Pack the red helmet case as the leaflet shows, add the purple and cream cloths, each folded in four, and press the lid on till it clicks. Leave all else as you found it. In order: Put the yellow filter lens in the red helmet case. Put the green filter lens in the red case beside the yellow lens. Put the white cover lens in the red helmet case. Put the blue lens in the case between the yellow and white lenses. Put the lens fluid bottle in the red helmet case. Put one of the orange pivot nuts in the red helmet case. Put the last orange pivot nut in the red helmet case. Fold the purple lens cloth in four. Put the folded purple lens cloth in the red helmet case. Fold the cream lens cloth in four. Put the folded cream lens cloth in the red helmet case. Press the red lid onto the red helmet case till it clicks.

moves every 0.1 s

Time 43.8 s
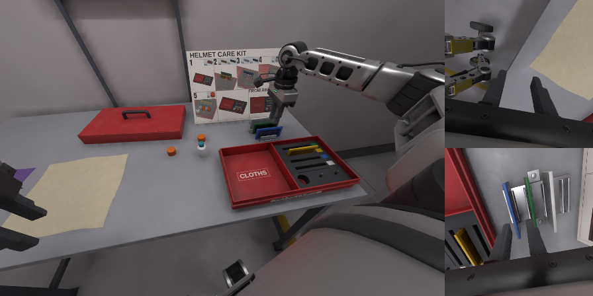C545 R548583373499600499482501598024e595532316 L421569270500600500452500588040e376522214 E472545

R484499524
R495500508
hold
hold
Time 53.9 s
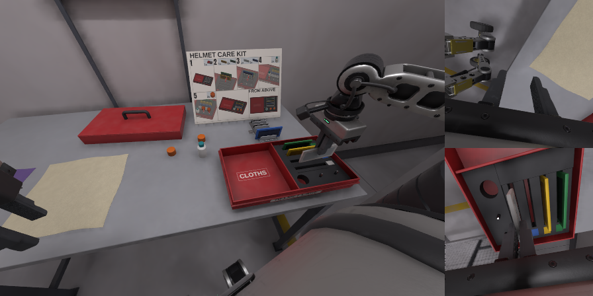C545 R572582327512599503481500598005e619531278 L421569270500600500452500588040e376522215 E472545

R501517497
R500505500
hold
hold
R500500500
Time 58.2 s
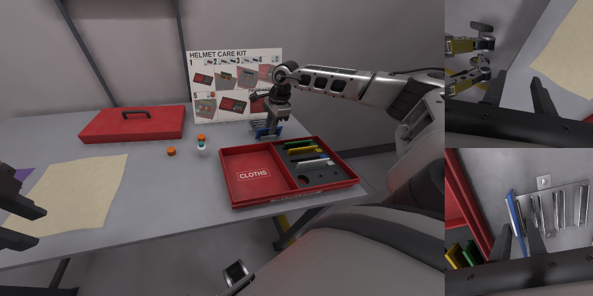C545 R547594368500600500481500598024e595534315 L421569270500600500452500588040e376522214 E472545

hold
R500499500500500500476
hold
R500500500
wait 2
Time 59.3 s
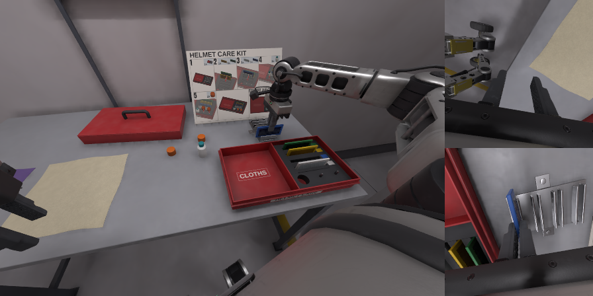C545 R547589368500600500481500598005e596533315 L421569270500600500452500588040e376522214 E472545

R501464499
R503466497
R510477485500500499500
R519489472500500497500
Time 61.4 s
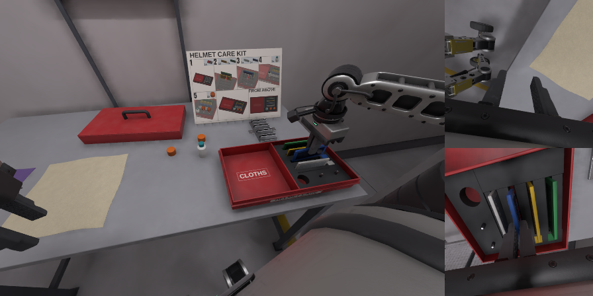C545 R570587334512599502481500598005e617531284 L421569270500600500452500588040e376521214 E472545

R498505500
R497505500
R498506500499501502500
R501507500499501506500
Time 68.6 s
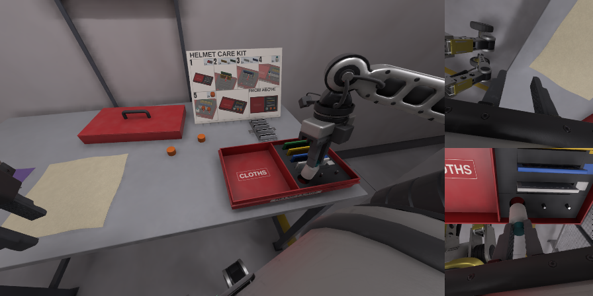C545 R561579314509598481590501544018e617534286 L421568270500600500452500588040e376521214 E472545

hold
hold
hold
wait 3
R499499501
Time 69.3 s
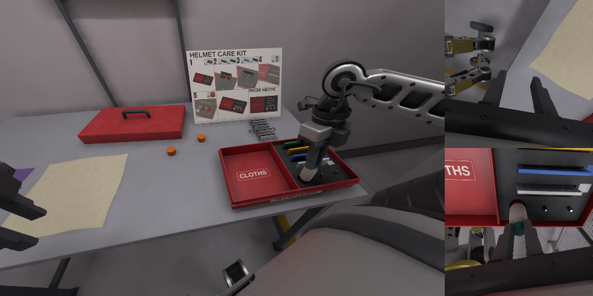C545 R561580314509598481590501544018e617534285 L421568270500600500452500588040e376521214 E472545

hold
R500500500
hold
R500501500
R500504500
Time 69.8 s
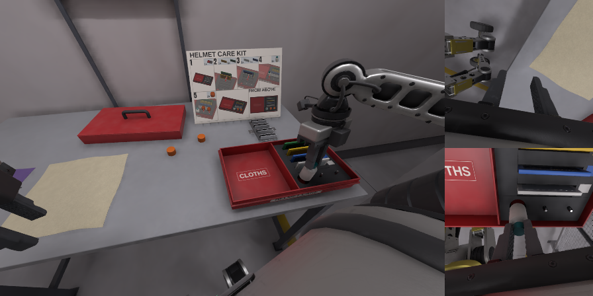C545 R561580314509598481590501544018e617534286 L421568270500600500452500588040e376521214 E472545

R500508500
R500512500
R501515500
R500515500
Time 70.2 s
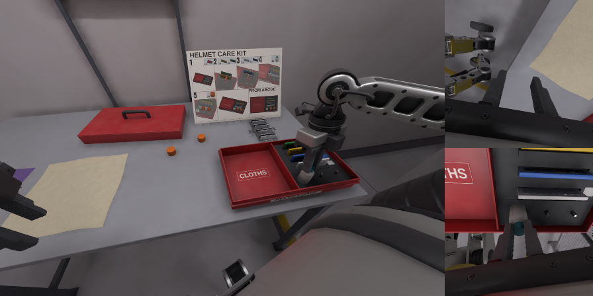C545 R561586314509598481590501544018e617534285 L421568270500600500452500588040e376521214 E472545

R500514500501501499513
R500508500
R500502500500500500500
hold
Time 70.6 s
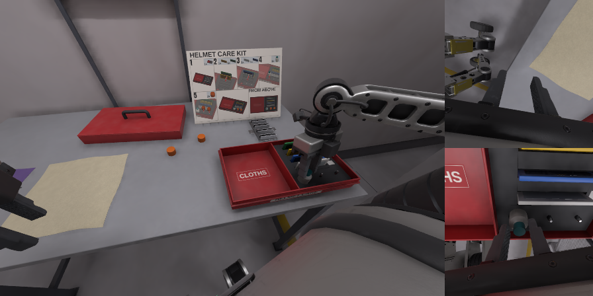C545 R561589314509598481590500543031e617533286 L421568270500600500452500588040e376521214 E472545

hold
hold
R491490503500497501500
R480481506501493501503
R465486511501488501500
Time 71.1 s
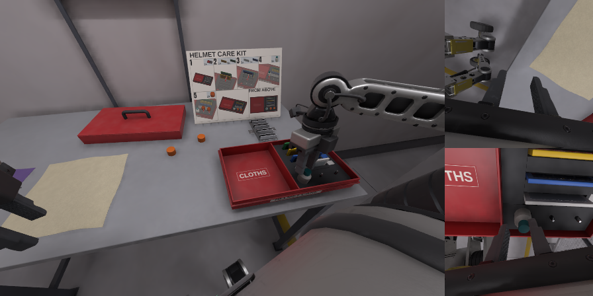C545 R557585315509598482588500548034e615533290 L421568270500600500452500588040e376521214 E472545

R454496514501484502500
R448500516501482503500e464487550
R447500517502482503503e461485546
R448501517502482503500
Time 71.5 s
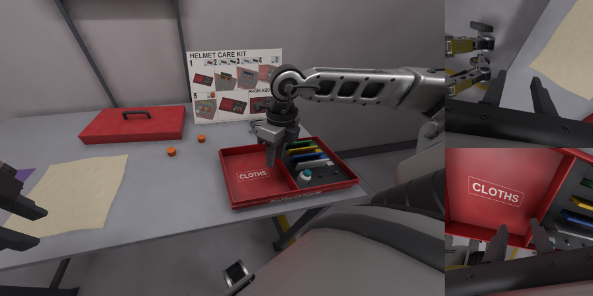C545 R535585322510599487572502569037e599528312 L421569270500600500452500588040e376521214 E472545

R448501516501482503500
R447500516501482504500
R447500516502482504504
R448501516502482503500
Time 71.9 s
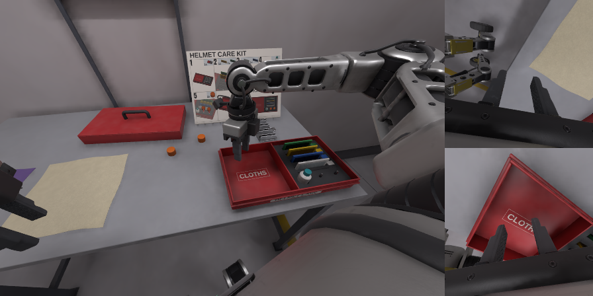C545 R512584329509599491550503586041e578525326 L421569270500600500452500588040e376521214 E472545

R448501516502483503500
R447500517502483504500
R447500517502482504504e452497509
R448501517501482503500
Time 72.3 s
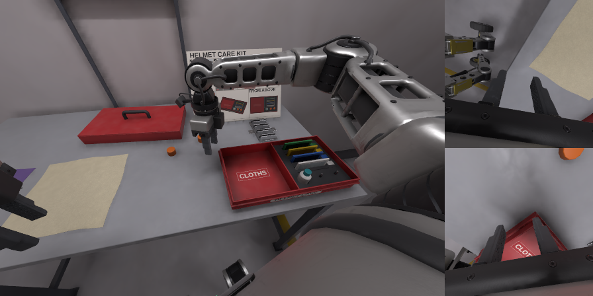C545 R488585336506600495525503597045e556524332 L421569270500600500452500588040e376521214 E472545

R448501517502482503500
R448501517502482503500
R447500517502482504504
R447500517502482504500
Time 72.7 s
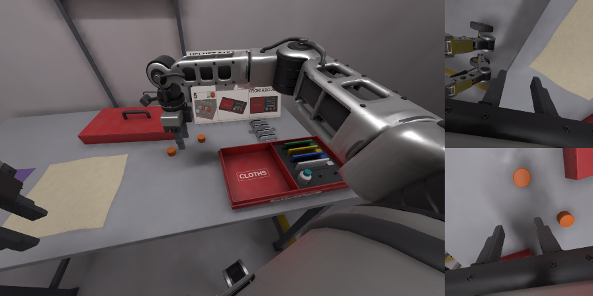C545 R464585343503600498497502600049e534525332 L421569270500600500452500588040e376521214 E472545

R452500516502483503500
R471500510502490502500
R491500504501497501500
hold
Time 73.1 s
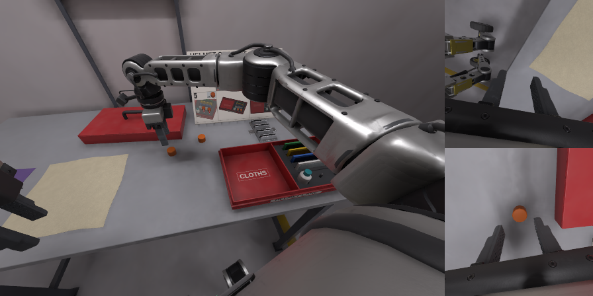C545 R451585347500600500481500598049e520527328 L421569270500600500452500588040e376521214 E472545

hold
hold
hold
hold
R501500501
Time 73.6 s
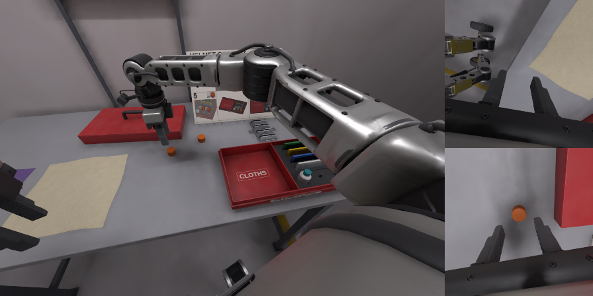C545 R451585347500600500481500598049e521527328 L421569270500600500452500588040e376521214 E472545

hold
hold
hold
R500514500
R500527500
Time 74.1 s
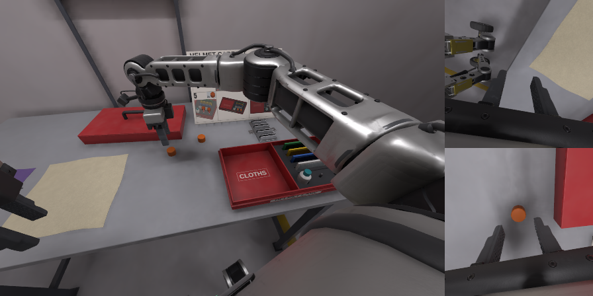C545 R451588347500600500482500598049e521528328 L421569270500600500452500588040e376521214 E472545

R501530500
R501526500
R500523499
R500520499
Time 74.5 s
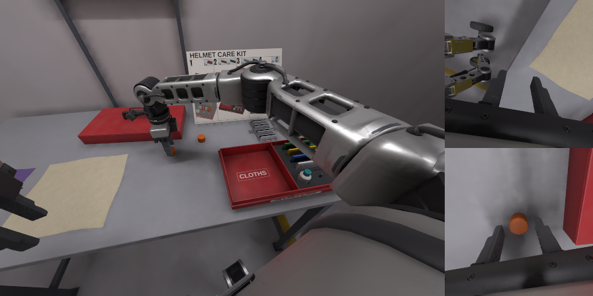C545 R451600347500600500482500598049e520534328 L421569270500600500452500588040e376521214 E472545

R500512500
hold
hold
R500500500500500500460
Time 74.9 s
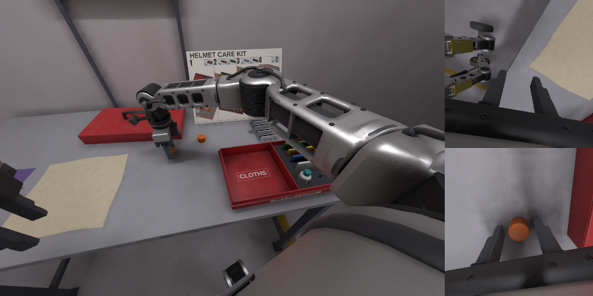C545 R451603347500600500481500598049e520536328 L421569270500600500452500588040e376521214 E472545

R500500500500500500460
R500500500500500500460
R500500500500500500490
R500500500500500500490
R500500500500500500490
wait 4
R500481500
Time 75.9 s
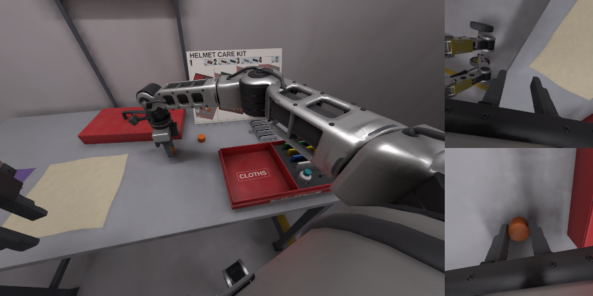C545 R451603347500600500481500598031e520536328 L421569270500600500452500588040e376521214 E472545

R500463500
R501456500
R506461499
R521474496
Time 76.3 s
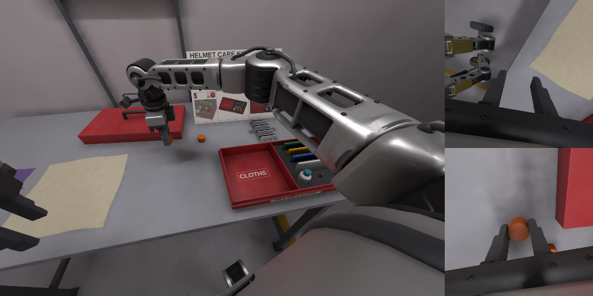C545 R453586347500600500481500598031e522527329 L421569270500600500452500588040e376521214 E472545

R537488492
R548497490
R551500490
R552501489e553497502
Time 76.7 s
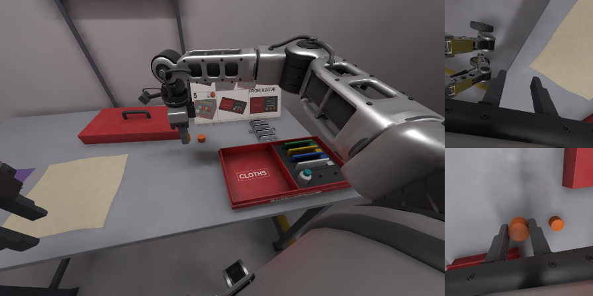C545 R472582343500600501481499598031e543525333 L421569270500600500452500588040e376521214 E472545

R553501489e551497498
R553501489e551499494
R552501489e551500490
R552501489
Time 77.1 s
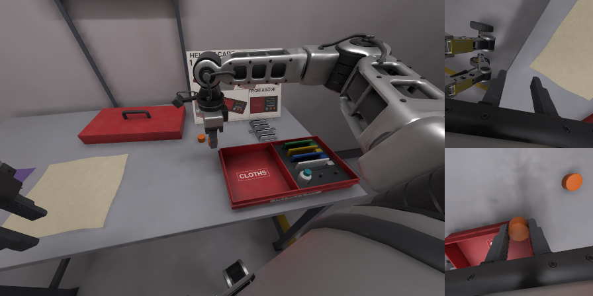C545 R495582338500600501482499598031e567524330 L421569270500600500452500588040e376521214 E472545

R553500490
R553500490
R552501489
R552501489
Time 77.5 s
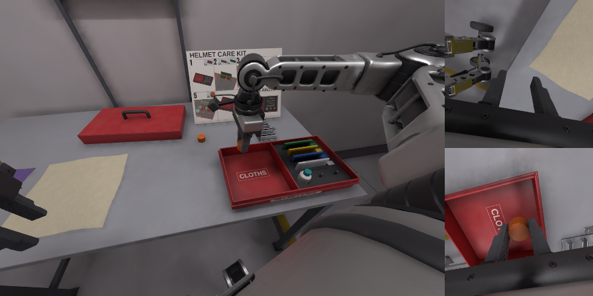C545 R518582333500600501481499598031e589526320 L421569270500600500452500588040e376521214 E472545

R552500489
R552500490
R551500490
R551500489
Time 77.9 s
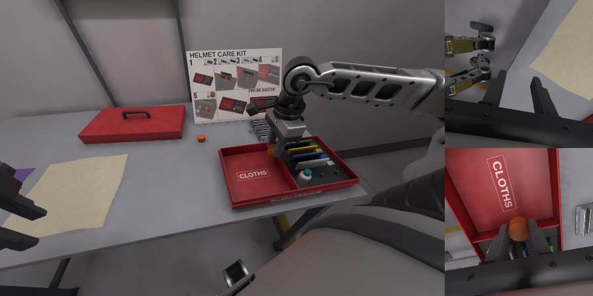C545 R541582329500600501481499598031e608530302 L421569270500600500452500588040e376521214 E472545

R552500489
R552500490e524514446
R552501490499500500500
R551501489
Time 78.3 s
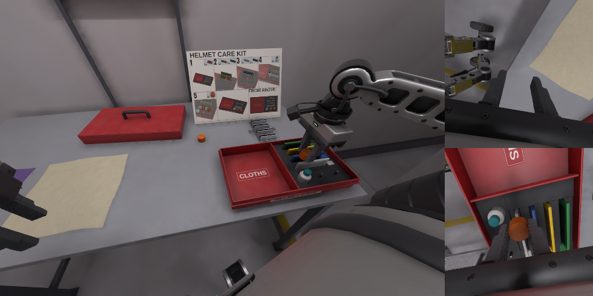C545 R564583324499600500481500598031e619536278 L421569270500600500452500588040e376521214 E472545

R551500489
R548501490
R542504492e501507465
R526513495e500506477
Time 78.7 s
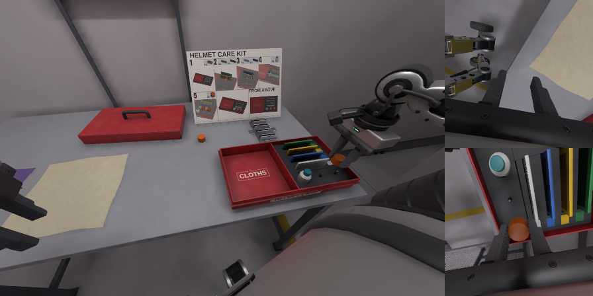C545 R585583320499600500481500598031e621539258 L421569270500600500452500588040e376521214 E472545

R511520498e499502491
R503514500
hold
hold
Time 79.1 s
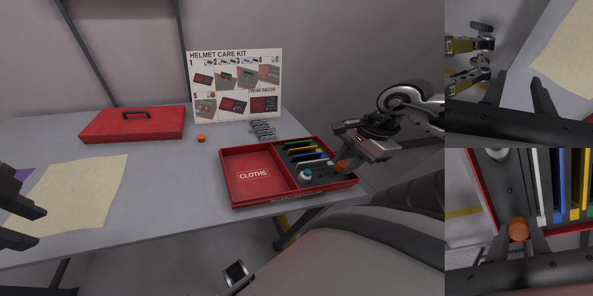C545 R588589319500600500481500598031e621540255 L421569270500600500452500588040e376521214 E472545

hold
hold
R499500500
hold
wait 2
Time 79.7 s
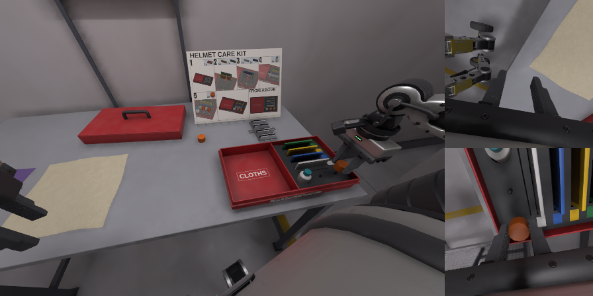C545 R588589319500600500481500598031e621540256 L421569270500600500452500588040e376521214 E472545

R500504499
R501508498
R501509499
R500510500
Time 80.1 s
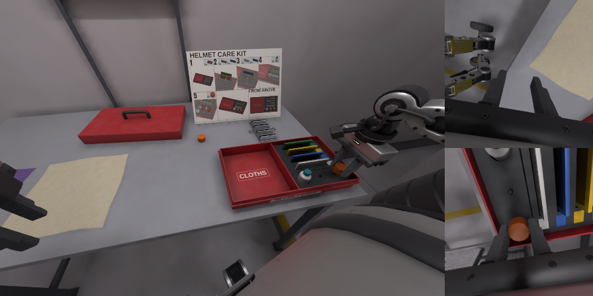C545 R588592319500600500481500598031e621540255 L421569270500600500452500588040e376521214 E472545

R500510500
R500509500500500500510
R500505500
R500502500
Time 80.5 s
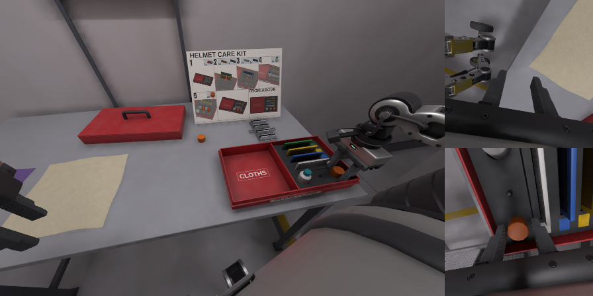C545 R588595319500600500481500598041e621539255 L421569270500600500452500588040e376521214 E472545

hold
hold
hold
R500484500e500504499
R497469501
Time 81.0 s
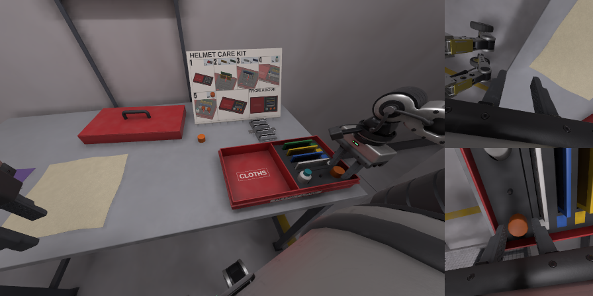C545 R588591319500600500481500598041e621540255 L421569270500600500452500588040e376521214 E472545

R486473506500500499500
R473484512500500498500
R463493517500500498500
R456498519501500497500
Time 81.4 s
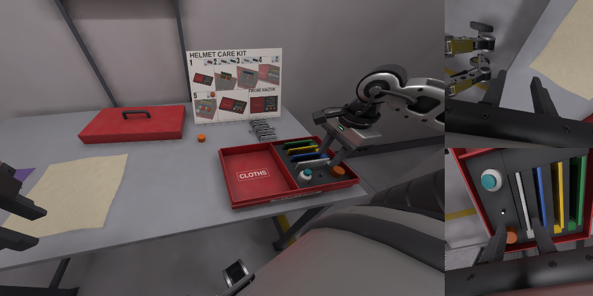C545 R575584325502600500481500598041e621537267 L421569270500600500452500588040e376521214 E472545

R453501519
R453501520500500498503
R454500521500500498500
R454500520501500498500
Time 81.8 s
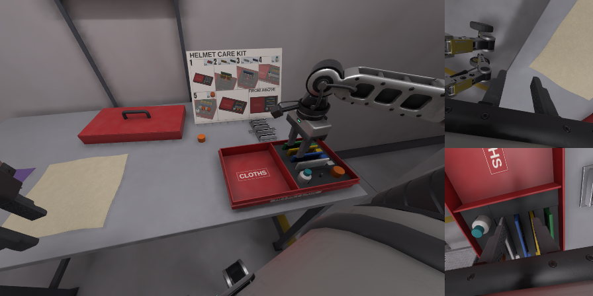C545 R554584333507600501481501598044e614532292 L421569270500600500452500588040e376521214 E472545

R453500520501500498500
R453500520501499498500e463490546
R453500520501499498500e459489543
R454500521501500498500e457490538
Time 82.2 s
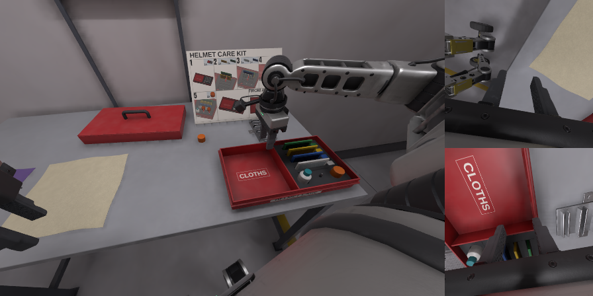C545 R533585342510599502481500598044e598528314 L421569270500600500452500588040e376521214 E472545

R454501520501500498500
R453500520501500498503
R453500520501500498500
R454500520501500497500
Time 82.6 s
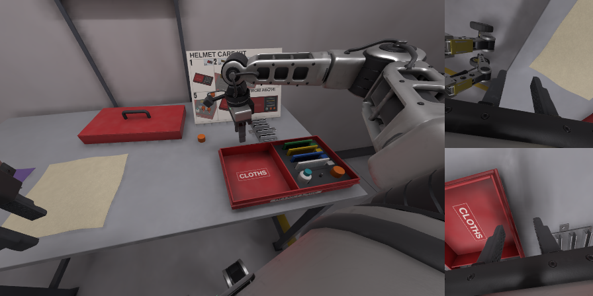C545 R513585351514599502481500598047e576525327 L421569270500600500452500588040e376521214 E472545

R454500520
R453500520501499498500
R453500520501499498500
R454500521501500498500
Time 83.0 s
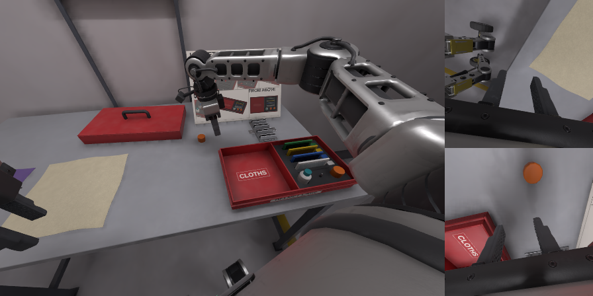C545 R492585360518598503481501598047e552525333 L421569270500600500452500588040e376521214 E472545

R454500521501500498500
R457500519501499498500
R474500512
R492500505501500500500
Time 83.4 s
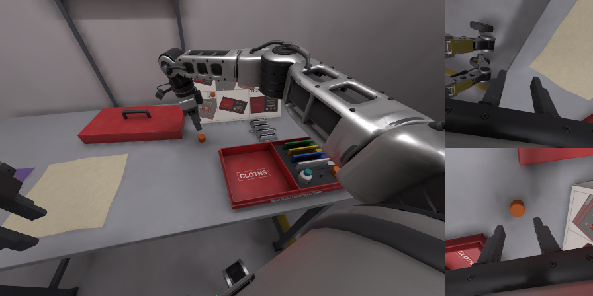C545 R477585366521598503481501598047e530526331 L421569270500600500452500588040e377521214 E472545

hold
hold
hold
hold
hold
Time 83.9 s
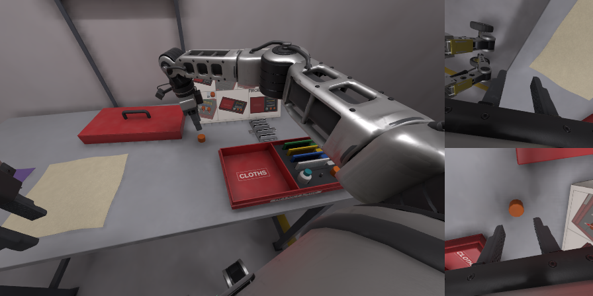C545 R477585366520598504481500598047e530526331 L421569270500600500452500588040e376521214 E472545

R501500500
hold
hold
hold
R501513499
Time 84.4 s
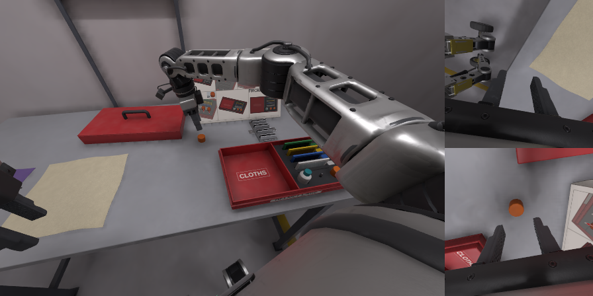C545 R477585366520598504481500598047e530526331 L421569270500600500452500588040e376521214 E472545

R501526498
R501530498
R501526499
R500523499
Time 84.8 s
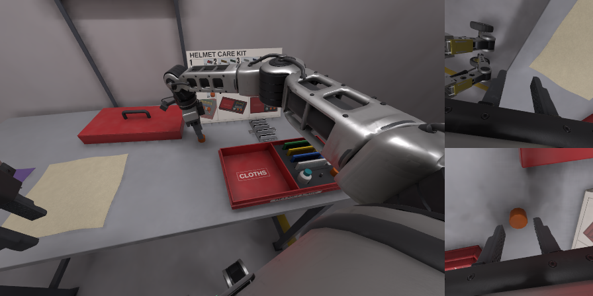C545 R478596366520598504481500598047e530532331 L421569270500600500452500588040e376521214 E472545

R500519500
R500511500
hold
R500500500
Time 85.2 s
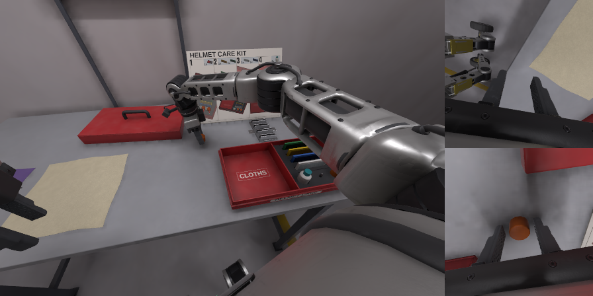C545 R478602366520598504481500598047e530535331 L421569270500600500452500588040e376521214 E472545

R500500500500500500460
R500500500500500500460
R500500500500500500465
hold
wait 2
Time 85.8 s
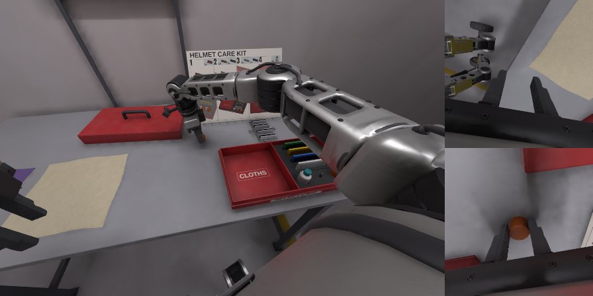C545 R478602366520598504481500598031e530535331 L421569270500600500452500588040e376521214 E472545

R500481500
R500462500
R501455499
R506460496500501499500
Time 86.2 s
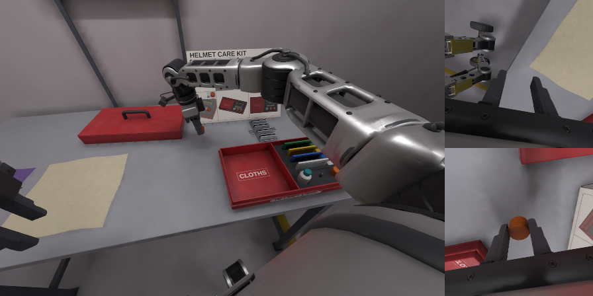C545 R478589366520598504481500598031e531528332 L421569270500600500452500588040e376521214 E472545

R522475489500505499500e527482503
R538490481500509500500
R547498477499511500500
R549500475499512500500
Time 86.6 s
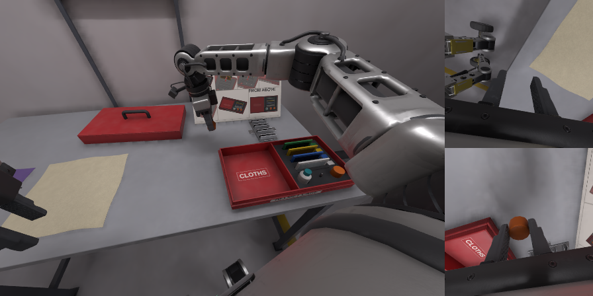C545 R492582359521598502492499600031e548523333 L421568270500600500452500588040e376521214 E472545

R549500475499512500500
R549500475499512500500
R550501474500512499500
R550501474500511499500
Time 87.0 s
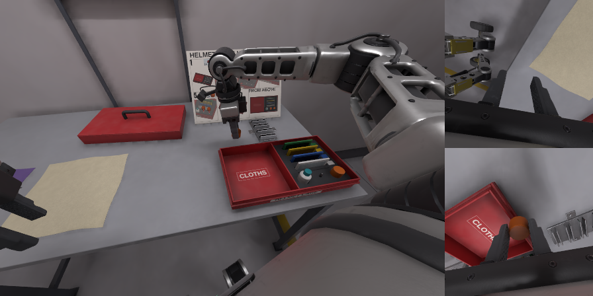C545 R514581347521598499510499599031e572524329 L421568270500600500452500588040e376521214 E472545

R549501475499511500500
R549500475499512500500
R550500474499512500500
R549500474499512500500
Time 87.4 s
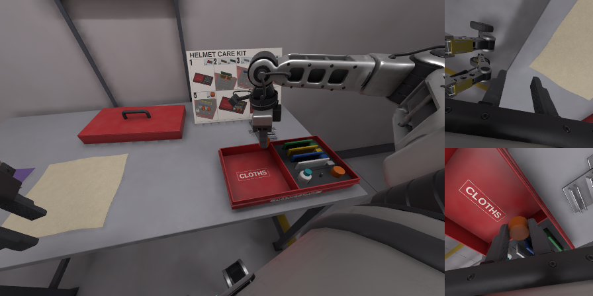C545 R536581336520598495527500596031e594526317 L421569270500600500452500588040e376521214 E472545

R549501475500512499500
R549501475500511499500
R549500475499511500500
R549500476499511500500
